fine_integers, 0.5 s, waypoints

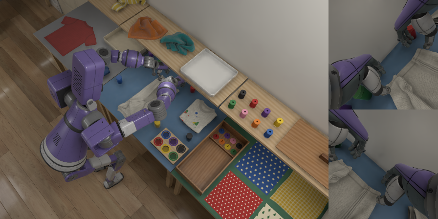R 717 -47 771, 5 -4 -100, 98 20 4, 40, tips 15 19 124, 21 75 125, 4 75 125, -13 75 121. L 710 105 770, 4 4 -100, -98 21 -3, 40, tips 15 -19 125, 21 -75 126, 4 -74 125, -13 -75 122. Base. Camera -7 -773 2353, 30 36 -88, 78 -62 1
71724,-4688,77114,19450,23854,-63,4044,1518,1918,12437,2099,7473,12490,371,7451,12519,-1260,7490,12140,70969,10494,76975,-19447,23970,83,3994,1505,-1946,12476,2084,-7455,12575,409,-7425,12532,-1284,-7458,12184,0,0,0

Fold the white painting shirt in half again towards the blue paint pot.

72364,-4347,73611,19727,24466,-998,4064,1536,1876,12439,2096,7479,12487,374,7458,12516,-1257,7496,12136,70916,10165,73629,-20028,24313,1012,3989,1517,-1922,12477,2081,-7459,12573,411,-7430,12528,-1281,-7463,12181,1,0,0
